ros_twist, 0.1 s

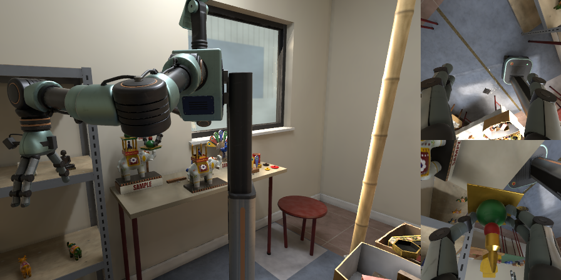R 370 -268 321, 8 31 -95, -97 25 0, 47, tips 0 -32 145, 12 33 147, -12 32 147. L 406 448 339, 1 0 -100, 0 -100 0, 126, tips 0 75 145, 12 -74 147, -12 -74 147. Base. Camera -54 976 550, 7 -98 -17, -100 -7 -2

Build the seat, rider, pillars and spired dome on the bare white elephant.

right_twist: {linear: {x: -0.012, y: -0.006, z: 0.056}, angular: {x: 0.09, y: -0.04, z: 0.27}}
right_gripper: {position: 0.032}
right_thumb: {thumb_x: 0.000, thumb_y: 0.000, thumb_z: 0.000}
right_index: {index_x: 0.000, index_y: 0.000, index_z: 0.000}
right_middle: {middle_x: 0.000, middle_y: 0.000, middle_z: 0.000}
left_twist: {linear: {x: 0.000, y: 0.000, z: 0.000}, angular: {x: 0.00, y: 0.00, z: 0.00}}
left_gripper: {position: 0.126}
left_thumb: {thumb_x: 0.000, thumb_y: 0.000, thumb_z: 0.000}
left_index: {index_x: 0.000, index_y: 0.000, index_z: 0.000}
left_middle: {middle_x: 0.000, middle_y: 0.000, middle_z: 0.000}
cmd_vel: {linear: {x: 0.000, y: 0.000}, angular: {z: 0.00}}
